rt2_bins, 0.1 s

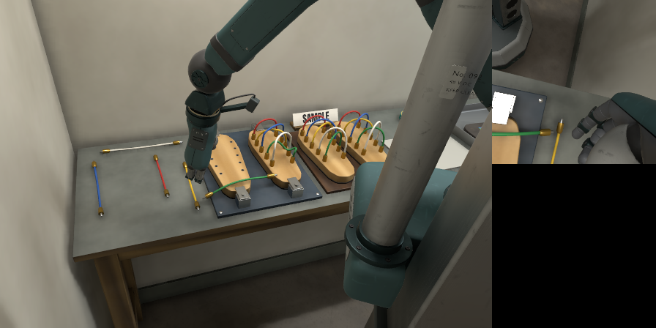R 172 511 112, 62 15 -77, -78 8 -62, 47, tips 18 10 123, 17 89 125, 4 56 109. Base. Camera -436 279 612, 77 18 -61, 27 -96 6

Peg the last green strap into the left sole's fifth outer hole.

0 128 128 128 128 128 128 0 127 127 128 129 128 128 128 132 128 128 128 128
